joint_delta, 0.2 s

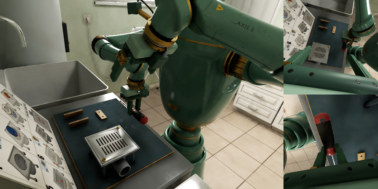R joints 92 18 -90 116 -134 111 152, 377 -24 62, 1 0 -100, 100 -1 1, 26. L joints 119 46 -84 95 155 -95 -8, 496 132 319, 2 -57 -82, -100 -1 -2, 110. Torso joints 283. Base. Camera 753 494 499, -55 -68 -48, -81 59 8

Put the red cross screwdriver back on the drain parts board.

R470501479491473475504474 B500500500
